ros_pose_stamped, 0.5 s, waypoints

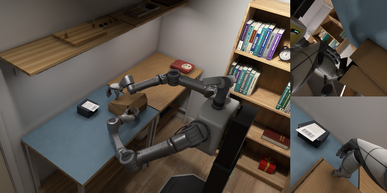R 847 2 885, 6 1 -100, 99 12 6, 50, tips 13 18 134, 25 83 135, 6 84 135, -11 84 131. L 628 40 903, 47 -87 10, 85 49 20, 25, tips 15 -29 135, 24 -70 135, 7 -72 135, -11 -73 131. Base. Camera -189 1282 2161, 40 -69 -60, -82 -56 10
right_pose: {position: {x: 0.8471, y: 0.0024, z: 0.8853}, orientation: {x: 0.662, y: 0.749, z: 0.023, w: 0.021}}
right_gripper: {position: 0.0496}
right_thumb: {thumb_x: 0.0131, thumb_y: 0.0176, thumb_z: 0.1342}
right_index: {index_x: 0.0246, index_y: 0.0832, index_z: 0.1354}
right_middle: {middle_x: 0.0062, middle_y: 0.0836, middle_z: 0.1352}
right_ring: {ring_x: -0.0112, ring_y: 0.0841, ring_z: 0.1309}
left_pose: {position: {x: 0.6280, y: 0.0400, z: 0.9032}, orientation: {x: 0.400, y: 0.537, z: -0.312, w: 0.674}}
left_gripper: {position: 0.0252}
left_thumb: {thumb_x: 0.0150, thumb_y: -0.0294, thumb_z: 0.1345}
left_index: {index_x: 0.0244, index_y: -0.0699, index_z: 0.1350}
left_middle: {middle_x: 0.0066, middle_y: -0.0719, middle_z: 0.1355}
left_ring: {ring_x: -0.0113, ring_y: -0.0725, ring_z: 0.1314}
base: {forward: 0.0000, left: 0.0000, turn_left: 0.000}

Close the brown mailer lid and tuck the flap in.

right_pose: {position: {x: 0.8475, y: 0.0017, z: 0.8812}, orientation: {x: 0.661, y: 0.749, z: 0.025, w: 0.023}}
right_gripper: {position: 0.0522}
right_thumb: {thumb_x: 0.0131, thumb_y: 0.0155, thumb_z: 0.1342}
right_index: {index_x: 0.0246, index_y: 0.0830, index_z: 0.1354}
right_ring: {ring_x: -0.0112, ring_y: 0.0843, ring_z: 0.1310}
left_pose: {position: {x: 0.6281, y: 0.0466, z: 0.9026}, orientation: {x: 0.325, y: 0.575, z: -0.259, w: 0.705}}
left_gripper: {position: 0.0280}
left_thumb: {thumb_x: 0.0149, thumb_y: -0.0292, thumb_z: 0.1333}
left_index: {index_x: 0.0242, index_y: -0.0697, index_z: 0.1341}
left_middle: {middle_x: 0.0066, middle_y: -0.0750, middle_z: 0.1355}
left_ring: {ring_x: -0.0113, ring_y: -0.0756, ring_z: 0.1314}
base: {forward: 0.0001, left: 0.0000, turn_left: 0.000}
